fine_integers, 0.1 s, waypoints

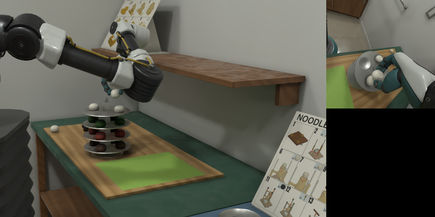R 427 -381 262, 6 -9 -99, 42 90 -6, 28, tips 15 25 124, 24 67 125, 7 68 125, -10 42 58, -22 41 52. Base. Camera -1116 -495 540, 98 -4 -22, -4 -100 1
42731,-38069,26166,6601,29935,-1164,2782,1526,2456,12416,2401,6689,12546,653,6787,12464,-981,4188,5752,-2163,4106,5195,0,0,0

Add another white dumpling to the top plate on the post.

40902,-33496,25166,2431,31212,-211,1339,1674,3166,12305,2346,6248,12451,618,6584,12421,-996,4156,5747,-2086,4019,5244,9,44,-4
